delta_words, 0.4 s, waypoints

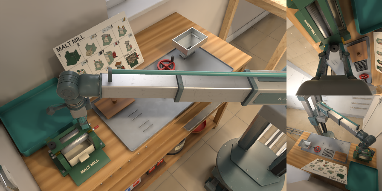R -244 805 485, 0 100 0, -31 0 95, 27. Base. Camera 970, -1 79 61, 100 1 0

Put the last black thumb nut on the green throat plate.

R down 1 ccw 57 open 11 B500500500
